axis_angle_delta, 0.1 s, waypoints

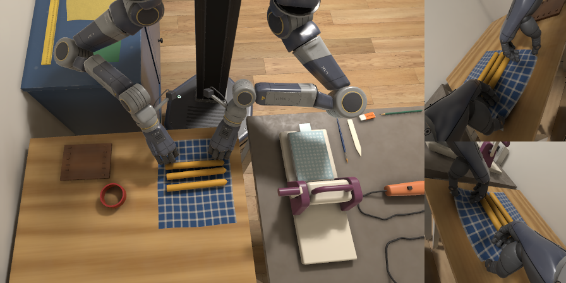R 417 -125 15, 0 0 -100, 76 64 0, 36, tips 15 18 124, 21 69 125, 4 69 125, -12 67 122, -28 73 110. L 389 42 15, 0 0 -100, -92 38 0, 33, tips 15 -21 124, 21 -70 125, 4 -68 125, -12 -67 122, -28 -70 109. Base. Camera 714 11 939, -35 1 -94, -8 100 4

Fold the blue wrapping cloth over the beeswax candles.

right position: 0.4 0.2 -0.4; rotation: -0.58 0.80 -0.15 0.2; gripper: 2.5; thumb: 0.0 0.5 0.0; index: 0.0 -0.6 0.0; middle: 0.0 -0.5 0.0; ring: 0.0 -0.7 0.0; little: 0.0 -0.6 0.0
left position: 0.4 -0.2 -0.4; rotation: 0.37 0.37 -0.85 0.6; gripper: 2.1; thumb: 0.0 -0.6 0.0; index: 0.0 0.6 0.0; middle: 0.0 0.7 0.0; ring: 0.0 0.7 0.0; little: 0.0 0.7 0.0
base: 0.0 0.0 0.0
